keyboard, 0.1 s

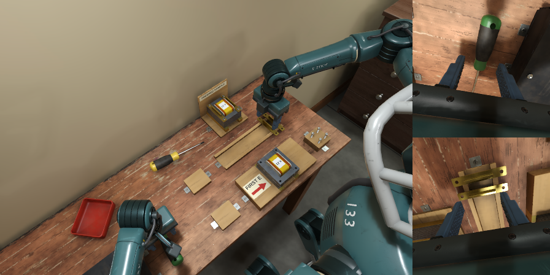R 142 732 536, 0 100 0, 61 0 -79, 62. L -184 728 157, 2 100 0, -79 1 -61, 54. Base. Camera 787, -8 84 54, 100 9 0

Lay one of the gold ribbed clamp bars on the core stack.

R> d1 f8
